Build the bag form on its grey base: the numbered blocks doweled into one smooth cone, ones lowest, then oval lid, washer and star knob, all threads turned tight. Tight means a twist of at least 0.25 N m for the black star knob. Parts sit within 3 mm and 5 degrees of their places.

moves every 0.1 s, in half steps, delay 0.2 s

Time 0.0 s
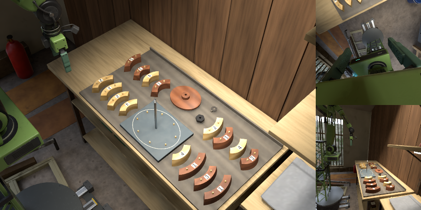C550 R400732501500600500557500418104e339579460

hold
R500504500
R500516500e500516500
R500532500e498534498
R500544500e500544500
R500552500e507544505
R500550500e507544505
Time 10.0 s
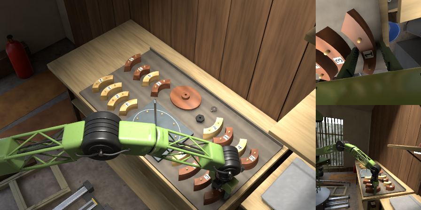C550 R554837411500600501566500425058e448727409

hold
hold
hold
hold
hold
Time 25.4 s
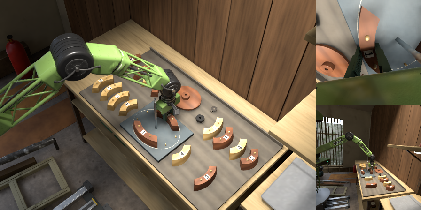C550 R504832506501600500425501434033e421696469

hold
hold
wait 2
R500496500
R500492502500498500500
R499478506500494500500
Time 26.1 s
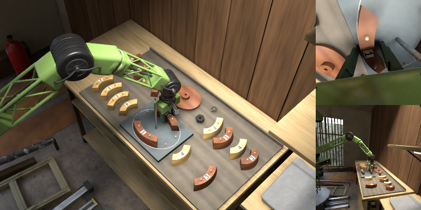C550 R503832506500600500425500434058e422696468

R497462513500490500500
R493448532500474500500
R490446556500456500500
R486456579500436500500
R482470597500422500500
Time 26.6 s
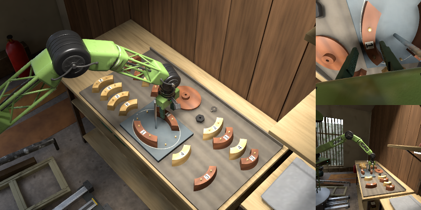C550 R503824509500600500433500426058e419692470

R480486609500414500500
R479496614500408500500
R479500612500408500500
R480502609500410500500
R482508599500420500500
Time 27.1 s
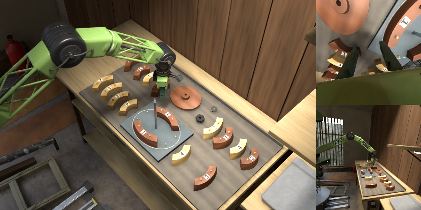C550 R498817535500600500499500400058e413695484

R485514584502434500500
R491520558502454500500
R495520532500472500500
R497516513500488500500
R499508504
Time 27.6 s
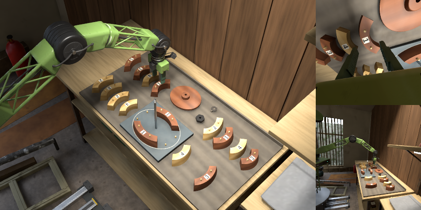C550 R493820559500600500561500421058e410705498

R500502500
hold
hold
hold
R500518500500498500500
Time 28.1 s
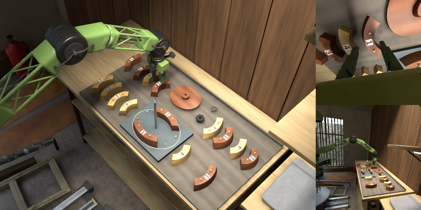C550 R493822561500600500566500424058e410707499

R502540500
R502556500
R500558500
R500546500501500498500
R500532500
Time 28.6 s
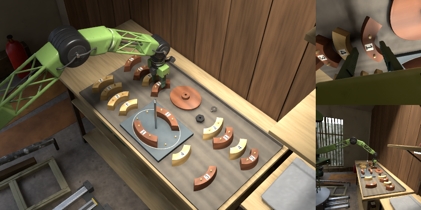C550 R493831561500600500566500425058e411711500

R500514498
R500506500
hold
hold
R500500500500500500462
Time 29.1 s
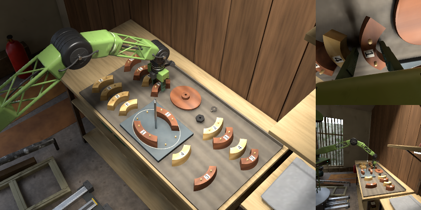C550 R493837561501600500566500425058e412715501

hold
hold
hold
hold
hold
hold
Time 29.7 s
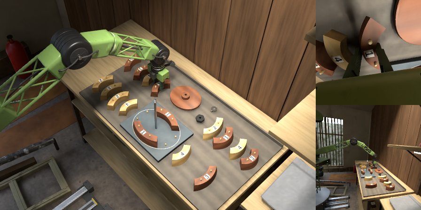C550 R493837561501600500566500425036e412715501

R500496500
R500490500
R497476497
R493464489
R483452473
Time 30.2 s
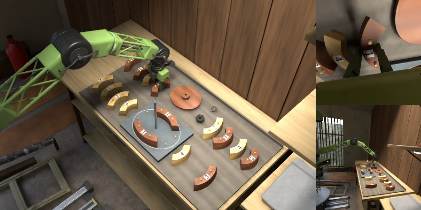C550 R493836561501600500566500425036e412714501

R471446455
R454448435
R440456418
R431466407
R430472403499498502500
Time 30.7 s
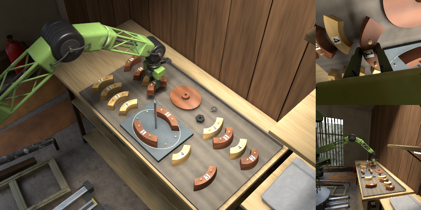C550 R487824552501600501566500425036e407698495

R444486400
R460500398
R479520408
R495534425
R503540452
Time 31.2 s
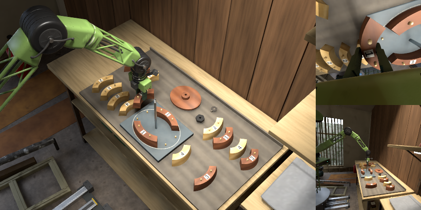C550 R471819525500600501567500426036e400676480

R504534474
R502522489
hold
R500502500
hold
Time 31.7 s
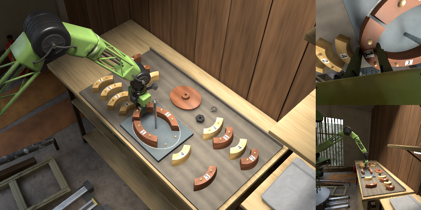C550 R471827513500600500567500426036e405677475

hold
hold
hold
R501500498
R503502495
R505504495
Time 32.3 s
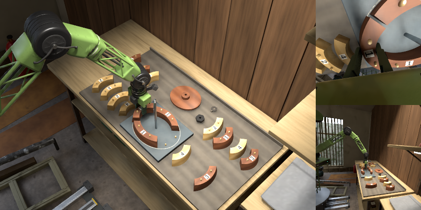C550 R471828513500600500567500426036e405678475

R505506497500502500500
R503510497
R500512498
R500510500
R500510500
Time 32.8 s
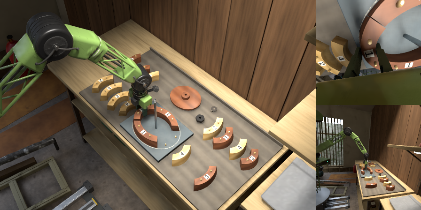C550 R472830512500600500566500425036e406679475

R500512500
R500512500
R500510500
R500512500
R500500500
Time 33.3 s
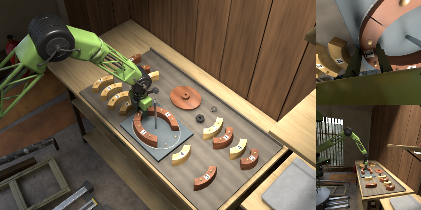C550 R472832512500600501566500425036e407681475

hold
hold
hold
hold
hold
R500500500500500500522
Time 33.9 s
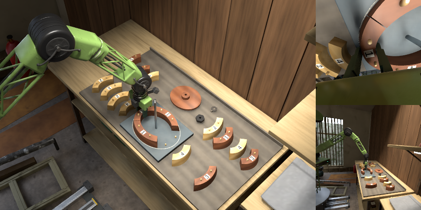C550 R472832512500600500566500425036e407681475

hold
hold
hold
R500498500
R500496500
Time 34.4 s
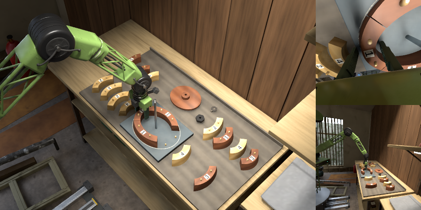C550 R472832512500600500566500425058e407681475

R500490500
R505474505
R515458513
R534452531
R557456548
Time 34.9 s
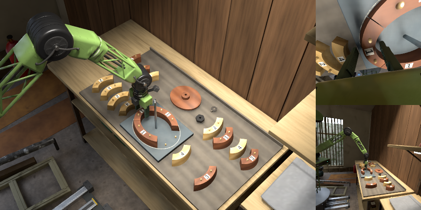C550 R473828513500600500566500425058e406679475

R582472559
R604486560
R621498542
R627502516500500498500
R625504479
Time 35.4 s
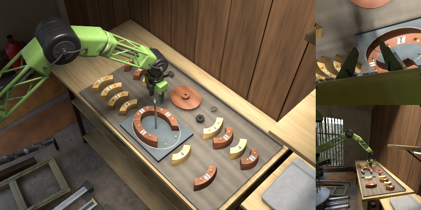C550 R493820527500600500566500425058e410687479

R620506449
R606506420
R594506400
R580504385
R572504378
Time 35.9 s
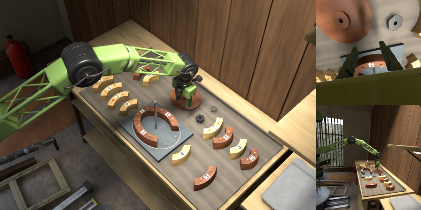C550 R524821516500600500566500425058e426709473

R563504374
R559504373
R555502374
R550502381
R540504400
